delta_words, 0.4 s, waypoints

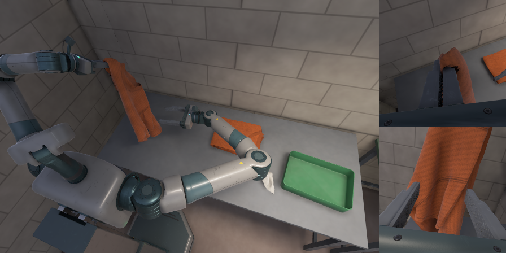R -224 853 693, -96 11 25, 25 0 97, 80. L -425 555 769, 45 60 66, 83 0 -56, 3. Base. Camera 1342, -8 81 58, 100 10 0

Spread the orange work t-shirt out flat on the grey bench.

R right 0 L right 0 tipaway 0 close 3 B500500500
